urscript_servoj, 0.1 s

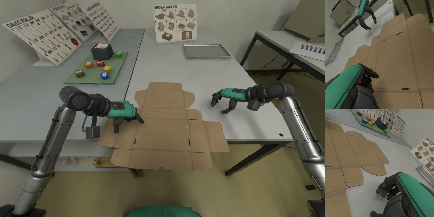R joints 29 35 -1 102 61 -75 -27, 566 -262 767, 8 13 -99, 79 60 14, 40, tips 15 20 124, 21 74 126, 4 75 126, -12 75 122, -28 77 109. L joints 26 25 -11 124 50 -93 -30, 460 131 780, 6 5 -100, -46 89 2, 63, tips 15 6 125, 15 -100 126, 6 -43 74, -9 -40 66, -21 -39 59. Torso joints 152. Base. Head 0 34. Camera 195 0 1187, 66 0 -75, 0 -100 0
servoj([0.5015, 0.6097, -0.0116, 1.7818, 1.0649, -1.3058, -0.4654]) # right
rq_move(150) # right
set_thumb([0.015, 0.020, 0.124]) # right
set_index([0.021, 0.074, 0.126]) # right
set_middle([0.004, 0.075, 0.126]) # right
set_ring([-0.012, 0.075, 0.122]) # right
set_little([-0.028, 0.077, 0.109]) # right
servoj([0.4480, 0.4404, -0.1984, 2.1721, 0.8719, -1.6303, -0.5203]) # left
rq_move(89) # left
set_thumb([0.015, 0.006, 0.125]) # left
set_index([0.015, -0.100, 0.126]) # left
set_middle([0.006, -0.043, 0.074]) # left
set_ring([-0.009, -0.040, 0.066]) # left
set_little([-0.021, -0.039, 0.059]) # left
set_torso([0.152])
set_base([0.000, 0.000, 0.0000])
set_head([-0.0018, 0.6008])

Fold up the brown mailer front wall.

servoj([0.5455, 0.5962, -0.0011, 1.6792, 1.1712, -1.2898, -0.6322]) # right
servoj([0.4612, 0.4236, -0.2482, 2.1903, 0.9187, -1.6419, -0.6083]) # left
rq_move(90) # left
set_middle([0.006, -0.044, 0.074]) # left
